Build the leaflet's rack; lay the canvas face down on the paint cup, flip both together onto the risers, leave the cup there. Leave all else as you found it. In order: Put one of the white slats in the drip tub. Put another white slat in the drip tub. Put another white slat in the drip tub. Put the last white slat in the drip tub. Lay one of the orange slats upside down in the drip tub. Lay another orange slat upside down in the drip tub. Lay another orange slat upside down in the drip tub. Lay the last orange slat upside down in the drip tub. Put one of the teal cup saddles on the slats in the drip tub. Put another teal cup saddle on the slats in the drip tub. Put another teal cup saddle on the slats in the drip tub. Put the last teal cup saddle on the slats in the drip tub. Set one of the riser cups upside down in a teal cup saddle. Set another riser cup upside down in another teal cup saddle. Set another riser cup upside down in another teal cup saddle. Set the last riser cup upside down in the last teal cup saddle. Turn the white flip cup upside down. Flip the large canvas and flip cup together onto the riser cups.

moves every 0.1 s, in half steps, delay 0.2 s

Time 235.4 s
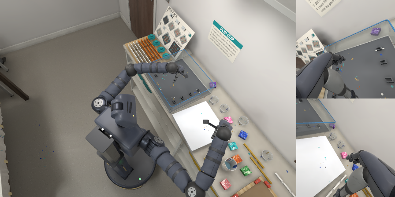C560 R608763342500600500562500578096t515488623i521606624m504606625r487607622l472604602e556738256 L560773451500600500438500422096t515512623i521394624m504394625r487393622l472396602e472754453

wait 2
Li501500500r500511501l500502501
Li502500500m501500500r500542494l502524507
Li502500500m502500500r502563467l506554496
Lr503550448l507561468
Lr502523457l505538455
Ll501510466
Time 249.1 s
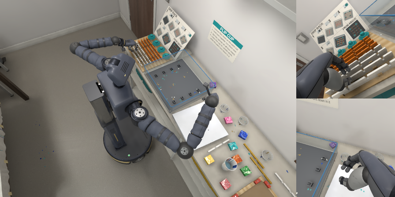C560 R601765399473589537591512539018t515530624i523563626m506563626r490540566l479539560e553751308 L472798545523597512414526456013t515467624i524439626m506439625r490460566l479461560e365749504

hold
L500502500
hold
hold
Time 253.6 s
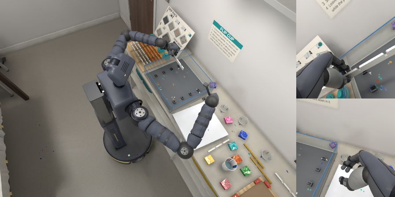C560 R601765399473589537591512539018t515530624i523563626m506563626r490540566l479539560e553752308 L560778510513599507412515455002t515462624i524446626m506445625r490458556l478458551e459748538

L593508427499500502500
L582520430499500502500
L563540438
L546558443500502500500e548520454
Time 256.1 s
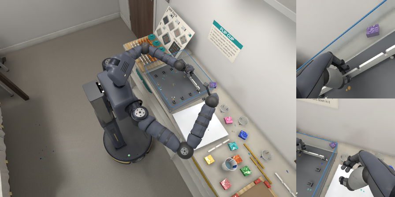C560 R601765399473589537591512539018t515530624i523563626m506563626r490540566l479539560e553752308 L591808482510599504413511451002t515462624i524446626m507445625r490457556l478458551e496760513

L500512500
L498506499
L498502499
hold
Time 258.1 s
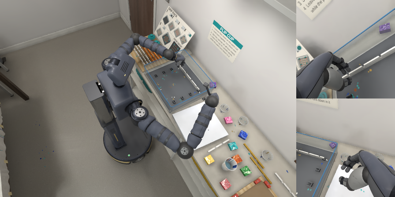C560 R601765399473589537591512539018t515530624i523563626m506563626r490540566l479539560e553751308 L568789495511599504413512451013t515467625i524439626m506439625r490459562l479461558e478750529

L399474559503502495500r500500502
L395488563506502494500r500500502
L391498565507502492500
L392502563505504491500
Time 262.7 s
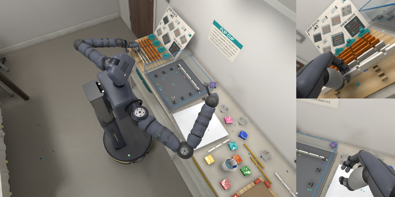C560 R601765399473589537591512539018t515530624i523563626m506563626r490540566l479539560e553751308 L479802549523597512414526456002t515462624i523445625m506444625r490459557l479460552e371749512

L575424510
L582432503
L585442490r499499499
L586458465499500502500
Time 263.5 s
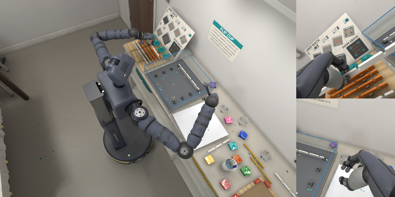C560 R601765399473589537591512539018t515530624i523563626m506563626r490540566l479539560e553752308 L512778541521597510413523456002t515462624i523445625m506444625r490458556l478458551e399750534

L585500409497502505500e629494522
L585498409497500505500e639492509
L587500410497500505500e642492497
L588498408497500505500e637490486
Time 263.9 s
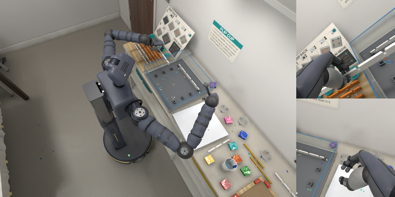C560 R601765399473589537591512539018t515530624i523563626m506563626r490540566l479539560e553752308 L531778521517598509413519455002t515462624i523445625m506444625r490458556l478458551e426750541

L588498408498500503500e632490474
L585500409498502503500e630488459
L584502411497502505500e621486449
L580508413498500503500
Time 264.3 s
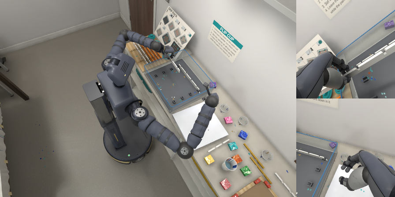C560 R601765399473589537591512539018t515530624i523563626m506563626r490540566l479539560e553752308 L551778501513599507412515455002t515462624i523445625m506444625r490458556l478458551e457748538

L571518417499500502500
L556540426499500502500
L542558439
L528568454
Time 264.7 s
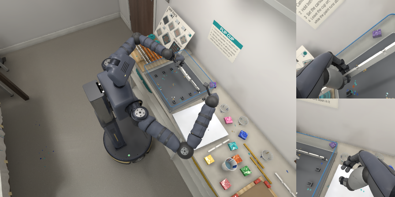C560 R601765399473589537591512539018t515530624i523563626m506563626r490540566l479539560e553752309 L568781482510599505412511455002t515462624i523445625m506444625r490458556l478458551e481747527

L517572468e521532480
L506566483e512526488
Re500500500 L500558493
L500542500
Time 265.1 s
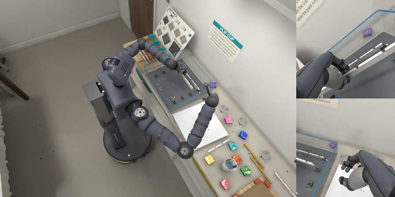C560 R601765399473589537591512539018t515530624i523563626m506563626r490540566l479539560e553752308 L573796473509599505412511455002t515462624i523445625m506444625r490458556l478458551e491754519

L500524500
L497512501
hold
hold
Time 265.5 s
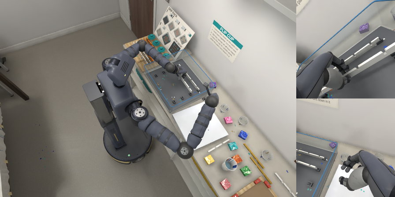C560 R601765399473589537591512539018t515530624i523563626m506563626r490540566l479539560e553752308 L573805473510599505412511455002t515462624i523445625m506444625r490458556l478458551e491758519

L500498500499500502500
hold
hold
L498504499502498501500
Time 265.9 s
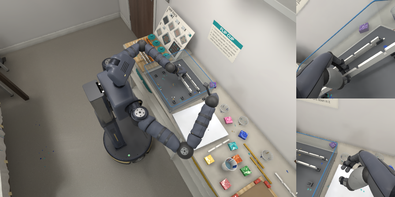C560 R601765399473589537591512539018t515530624i523563626m506563626r490540566l479539560e553752308 L573804473509599504412510455002t515462624i523445625m506444625r490458556l478458551e491758519

L499508497504496500500
L499510497506494501500
L498512496505494503500
L498512496
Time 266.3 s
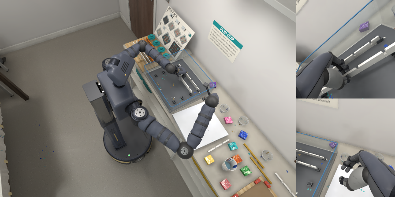C560 R601765399473589537591512539018t515530624i523563626m506563626r490540566l479539560e553752308 L573806472509599507412511453002t515462624i523445625m506444625r490458556l478458551e492759518

L498508499
L500506500
L500508500
L500512500
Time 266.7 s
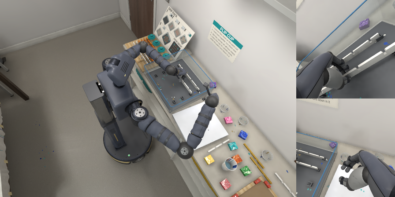C560 R601765399473589537591512539018t515530624i523563626m506563626r490540566l479539560e553752308 L573808472507599509413510451002t515462624i523445625m506444625r490458556l478458551e493759516

L500514500
L500516500
L500514500
L500508500
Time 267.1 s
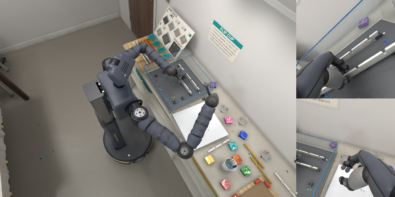C560 R601765399473589537591512539018t515530624i523563626m506563626r490540566l479539560e553752308 L573811472507599509413511451002t515462624i523445625m506444625r490458556l478458551e493761516

hold
hold
Lt501495499i499503499m500503499
L499500502t501500500i500501500m500501500
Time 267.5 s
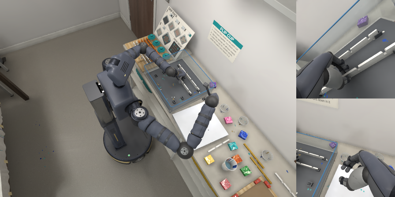C560 R601765399473589537591512539018t515530624i523563626m506563626r490540566l479539560e553752308 L573812472507599509413511451002t515462624i523445625m506444625r490458556l478458551e493762516

L499498502t500501500i500498500m500498500
L500496500t500502500i500497500m500497500
L500492500t500503500i500496500m500496500
L496486502t500499500i500501500m500501500
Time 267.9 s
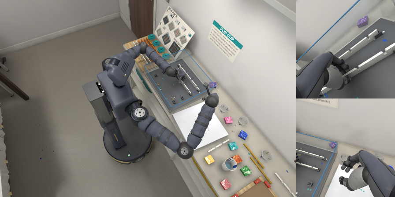C560 R601765399473589537591512539018t515530624i523563626m506563626r490540566l479539560e553752308 L573812472507599509413510451005t515463624i524444626m506443625r490458556l478458551e493762516

L487472511t500502500i500497500m500499500r500500503l501502502
L476458521m500499500r500501504l501502503
L462446536t500503500r501503505l501502504
L448438548m500498500r500501505l500501505
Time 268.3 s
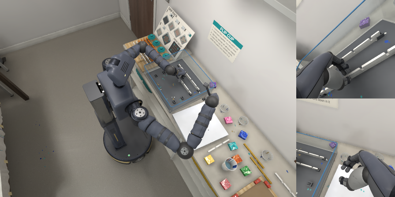C560 R601765399473589537591512539018t515530624i523563626m506563626r490540566l479539560e553752308 L571807474507599509413511451008t515465624i523442625m506441625r490458557l478459552e492760517

Re501500498 L438434556e437460551
L433432560r500500504l500500503
L431436561502500501500r500500502
L430444563r500500502l501500502
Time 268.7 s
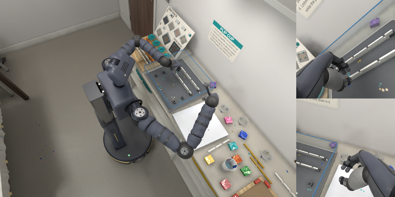C560 R601765399473589537591512539018t515530624i523563626m506563626r490540566l479539560e553752308 L559793485508599509413511451013t515467624i523439625m506439625r490459563l478461558e481754527

L428456566502502497500
L423470570501502494500
L415486575501502491500e367498532
L413496578502504489500
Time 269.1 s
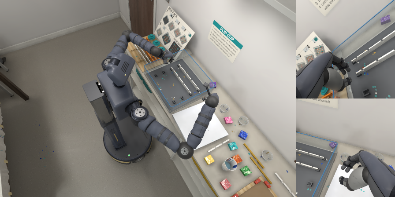C560 R601765399472589537591512539018t515530624i523563626m506563626r490540566l479539560e553752308 L543782499510599510413514452013t515467624i523439626m506439625r490459566l479461560e462749537

L411500577503504488500
L411502577503502488500
L413510578502502492500
L415518575501502494500
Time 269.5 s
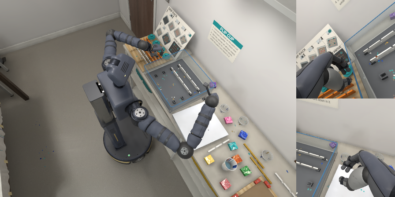C560 R601765399472589537591512539018t515530624i523563626m506563626r490540566l479539560e553752309 L524781516519598511414522455013t515467624i523439626m506439625r490459566l479461560e429750541

L419526573
L421532574
L421536574500500500500
L423538570
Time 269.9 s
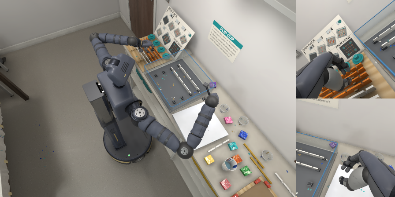C560 R601765399473589537591512539018t515530624i523563626m506563626r490540566l479539560e553752309 L506786532523597512414526456013t515467624i523439626m506439625r490459566l479461560e397752533

L429540564e437492450
L438542556
L457542540
L474542524
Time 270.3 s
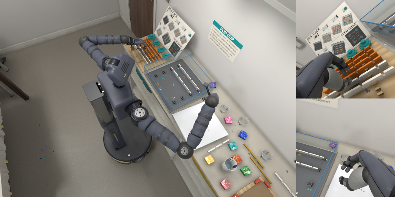C560 R601765399473589537591512539018t515530624i523563626m506563626r490540566l479539560e553752309 L489794547523597512414526456013t515467624i523439626m506439625r490459566l479461560e379749521

L488532512
L498520503
L501510498
hold
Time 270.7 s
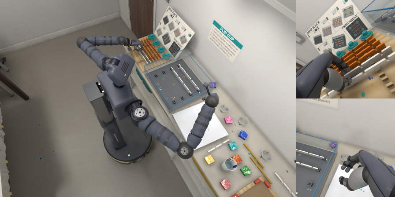C560 R601765399473589537591512539018t515530624i523563626m506563626r490540566l479539560e553752308 L484802552523597512414526456013t515467624i523439626m506439625r490459566l479461560e375748517

hold
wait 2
L500506500
L502512501
L502520501
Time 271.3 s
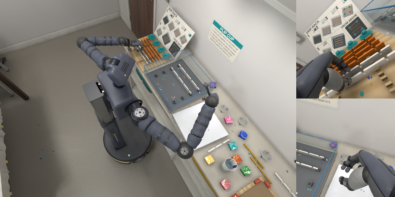C560 R601765399473589537591512539018t515530624i523563626m506563626r490540566l479539560e553752308 L484803552523597512414526456013t515467624i523439626m506439625r490459566l479461560e376748517

L500526500
L500526500
L500522500t500497500i500505500m500503500
L500516500t500496500m500504500
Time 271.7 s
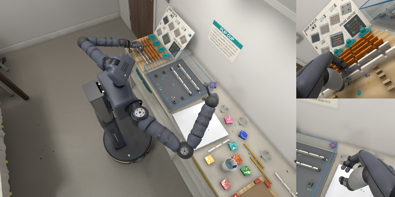C560 R601765399473589537591512539018t515530624i523563626m506563626r490540566l479539560e553752308 L485808552523597512414526456013t515467624i523439626m506439625r490459566l479461560e376748518

L500508500t500496500i500506499m500504500
L500504500t500496500i500506499m500504500
Lt501500500i500502500m500504500
Lt500501500i500499500m500504500
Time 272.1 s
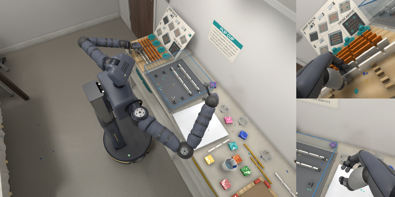C560 R601765399473589537591512539018t515530624i523563626m506563626r490540566l479539560e553752308 L485811552523597512414526456005t515464624i524444625m506443625r490459566l479461560e377749519

Lt500498500i499502500m500500499
Lt501493498i499504499m500501499r500500499l500500499
Lt501488496i499506498m500503498r500500497l500500497
Lt501488496i499506497m500505498l501500497
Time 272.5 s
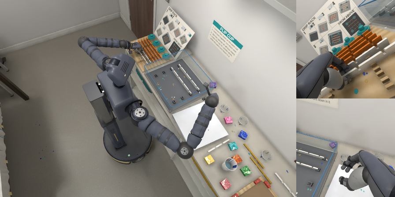C560 R601765399473589537591512539018t515530624i523563626m506563626r490540566l479539560e553752308 L485811552523597512414526456004t515464625i524445626m506445625r490459566l479461560e377749519

Lr500500497
L500498500i499507498r500500497l501499497
L500494500
L500486500r500500497l500500498
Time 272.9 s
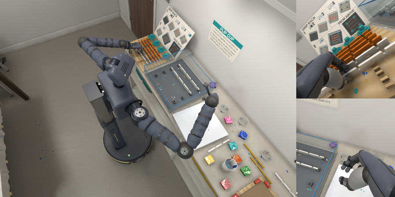C560 R601765399473589537591512539018t515530624i523563626m506563626r490540566l479539560e553752308 L485811552523597512414526456002t515462624i524446625m507445625r490459562l479461557e377749519

L503466499r500499497l500500498
L505446499
L519428500e501506503
L535416500i498505498r500499498l500499498
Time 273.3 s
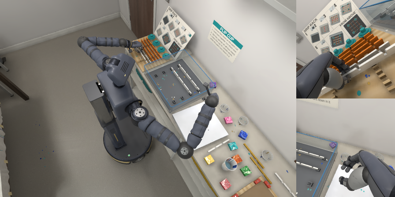C560 R601765399473589537591512539018t515530624i523563626m506563626r490540566l479539560e553752308 L485806552523597512414526456002t515462624i524446626m507445625r490459559l479460553e377748518

L552412499
L565416493
L572430473499500502500r499499499l500499499
L571448452
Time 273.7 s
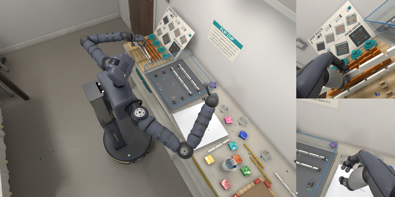C560 R601765399473589537591512539018t515530624i523563626m506563626r490540566l479539560e553752308 L494788551523597512414526456002t515462624i524446626m507445625r490458557l478459551e381749522

L570470426500500504500
L569486404497500505500
L568496394497500505500
L568500391e617500535
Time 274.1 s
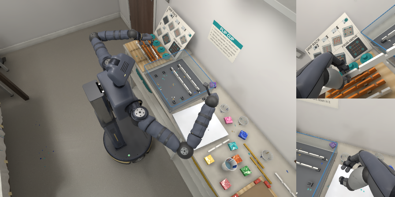C560 R601765399473589537591512539018t515530624i523563626m506563626r490540566l479539560e553752308 L510778539520597511413523456002t515462624i524446626m507445625r490457556l478458551e397751533

L568500391497500505500
Re499498497 L568500391496500507500e642492516
L568500391497500505500e649488501
L569498390497500505500e650486487
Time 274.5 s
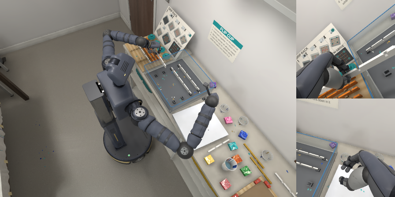C560 R601765399473589537591512539018t515530624i523563626m506563626r490540566l479539560e553751308 L525778515517598508413518455002t515462624i524446626m507445625r490457556l478458551e423751541

L567500389497502505500e648488472
L566500390497502505500e643488456
L563508395497500505500e629492449
L559518402498500503500e615500441
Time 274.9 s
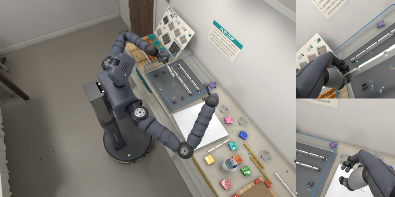C560 R601765399473589537591512539018t515530624i523563626m506563626r490540566l479539560e553752308 L540778490513599506412514455002t515462624i524446626m507445625r490457556l478458551e456748539

L549536415499500502500e592512444
L538556429499500502500e568520452
Re500498500 L526568448
L518572466
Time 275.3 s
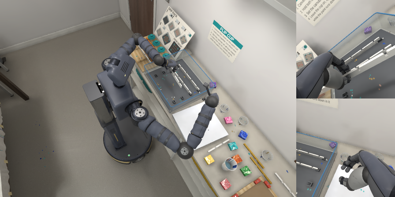C560 R601765399473589537591512539018t515530624i523563626m506563626r490540566l479539560e553752308 L552784470509599505412511454002t515462624i524446626m507445625r490457556l478458551e481748527

L509568482
L502560492
L501542498
L499526502
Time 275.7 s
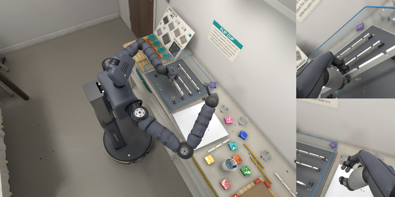C560 R601765399473589537591512539018t515530624i523563626m506563626r490540566l479539560e553751308 L555800463509599505412510455002t515462624i524446626m507445625r490457556l478458551e489755521

L497512501
hold
hold
hold
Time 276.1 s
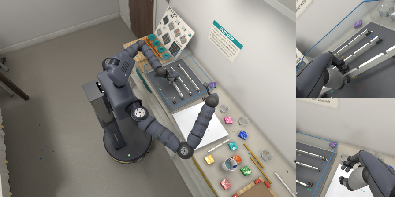C560 R601765399473589537591512539018t515530624i523563626m506563626r490540566l479539560e553751308 L555805463509599505412511455002t515462624i524446626m507445625r490457556l478458551e489760521

L502500501500498500500
L502504501500494500500t503489497m499505498
L500508500500492500500
L500510500502492501500
L501508498
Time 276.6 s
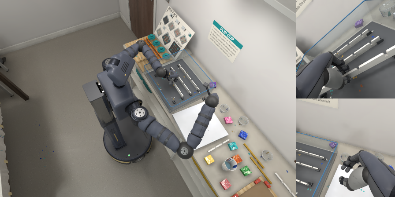C560 R601765399473589537591512539018t515530624i523563626m506563626r490540566l479539560e553751308 L555806463509599505413511452002t515463624i524446626m506445625r490457556l478458551e489760520

L500508500500498500500
L499508502
L499508502
L500512500
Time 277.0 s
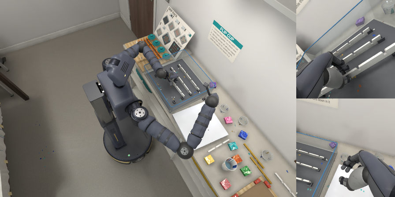C560 R601765399473589537591512539018t515530624i523563626m506563626r490540566l479539560e553751308 L556808463509599506414511449002t515463625i524446626m506445625r490457556l478458551e490761519

L498516499
L498520499
L500524500
Lt501489496
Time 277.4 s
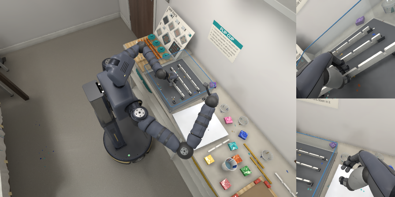C560 R600765399473589537591512539018t515530624i523563626m506563626r490540566l479539560e553751308 L555809463509599506415511449001t515462624i524446626m506445625r490457556l478458551e490762519

hold
hold
L500506500
L500500500
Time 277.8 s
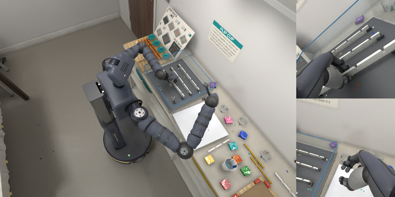C560 R601765399473589537591512539018t515530624i523563626m506563626r490540566l479539560e553751308 L556811463509599506415511449001t515462624i524446626m506445625r490457556l478458551e490764519

L500490500
L500480500
L500474500
L498474499
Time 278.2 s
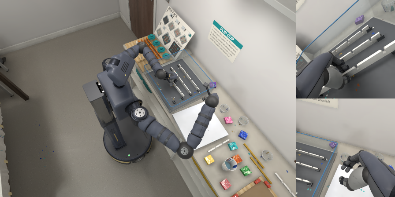C560 R601765399473589537591512539018t515530624i523563626m506563626r490540566l479539560e553752308 L556809463509599506414510449002t515462624i524446626m506445625r490457556l478458551e490763519

L498480499
L500488500t500490497
L500494500e500492500
Le500494500
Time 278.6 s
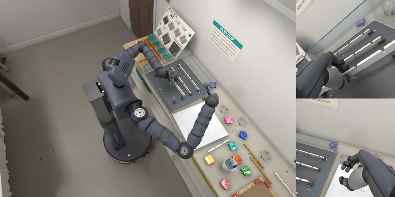C560 R601765399473589537591512539018t515530624i523563626m506563626r490540566l479539560e553751308 L556805463509599506414511449002t515462624i524446626m506445625r490457556l478458551e490761519

hold
hold
L500504500
L500510500502502501500
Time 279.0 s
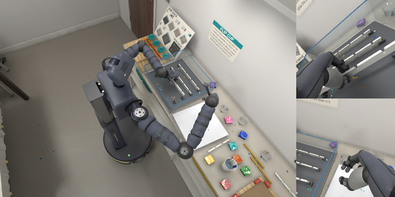C560 R601765399473589537591512539018t515530624i523563626m506563626r490540566l479539560e553751308 L555804463509599506414510449002t515462624i524446626m506445625r490457556l478458551e490760519

L498516499
L498518499502502501500
L498516499502502501500
L498510499
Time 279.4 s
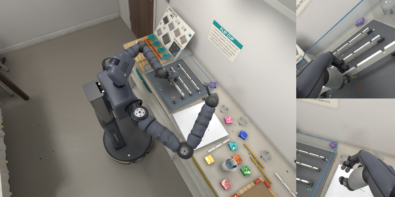C560 R601765399473589537591512539018t515530624i523563626m506563626r490540566l479539560e553751308 L555807463508599507414510450002t515462624i524446626m506445625r490457556l478458551e490761519

L500508500
L500506500
L499506502
L497508501
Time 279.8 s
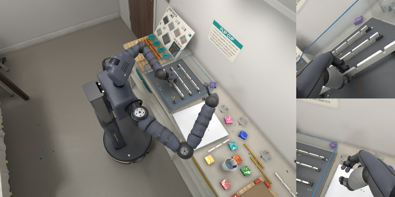C560 R601765399473589537591512539018t515530624i523563626m506563626r490540566l479539560e553751308 L555810463508599507413510451002t515462624i524446626m506445625r490457556l478458551e490762518

L498512499
L500516500
L500516500t499489497e501504498
L500512500e503496499
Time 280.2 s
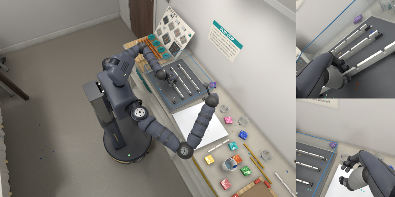C560 R601765399473589537591512539018t515530624i523563626m506563626r490540566l479539560e553751308 L555812463508599507413510451002t515462624i524446626m506445625r490457556l478458551e490764518

Le501502498
hold
hold
hold
